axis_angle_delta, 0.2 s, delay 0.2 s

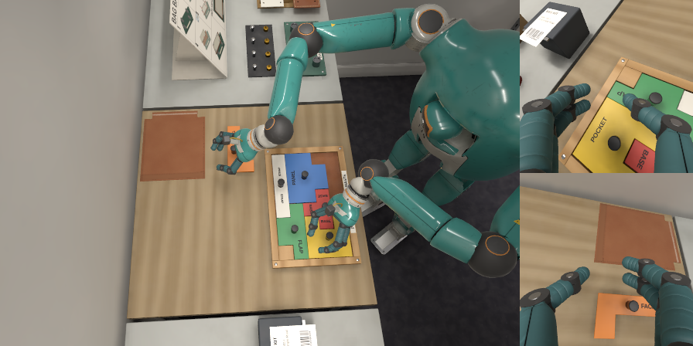R 697 -293 117, 55 -41 -73, -40 -89 20, 41, tips 0 -30 145, 12 28 146, -12 28 146. L 595 54 97, 69 16 -71, 0 -97 -22, 40, tips 0 29 146, 12 -28 147, -12 -28 147. Base. Camera 899 208 1158, -24 -35 -91, -84 54 2

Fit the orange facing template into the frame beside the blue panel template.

right position: -0.9 -0.4 -1.2; rotation: 0.01 0.04 -1.00 17.6; gripper: 4.1; thumb: 0.0 0.0 0.0; index: 0.0 0.0 0.0; middle: 0.0 0.0 0.0
left position: 0.0 0.0 0.0; gripper: 4.0; thumb: 0.0 0.0 0.0; index: 0.0 0.0 0.0; middle: 0.0 -0.1 0.0
base: 0.0 0.0 0.0
